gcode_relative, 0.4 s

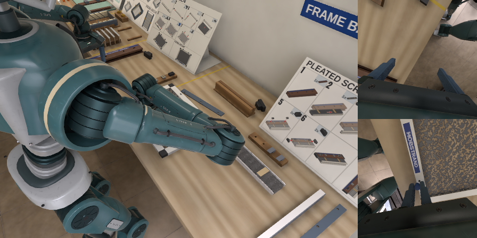R 274 -108 898, 0 0 -100, 97 -26 0, 14. L 329 300 981, 0 1 -100, -100 0 0, 110. Base. Camera -115 -597 1577, 53 48 -70, 67 -74 1

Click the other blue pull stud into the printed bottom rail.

T1 G91 G1 X1.9 Y-0.6 Z-4.0 A-0.3 B-0.3 C0.0 S0.3
